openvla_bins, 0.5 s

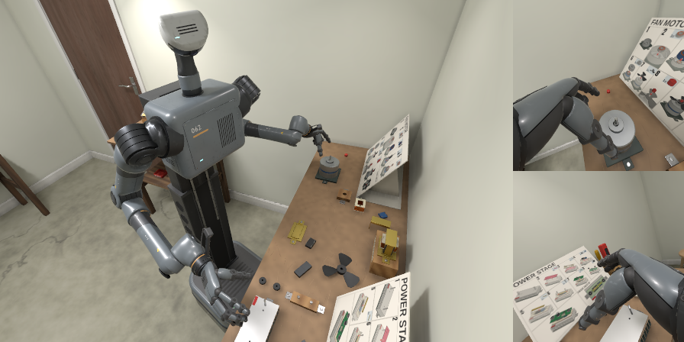R -28 332 691, 94 34 9, -8 44 -90, 96, tips 17 -13 122, 29 106 123, 6 107 125, -18 107 121. L 338 -119 1284, 48 79 38, -44 59 -68, 72, tips 17 13 122, 29 -106 123, 6 -44 76, -13 -40 66. Base. Camera 897, -7 -78 -62

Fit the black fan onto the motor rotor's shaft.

128 128 128 128 128 128 255 128 128 128 128 128 128 128 128 128 128 128 128 131 154 102 129 139 138 182 128 126 129 128 130 129 128 128 128 128 128 128 128 128 128
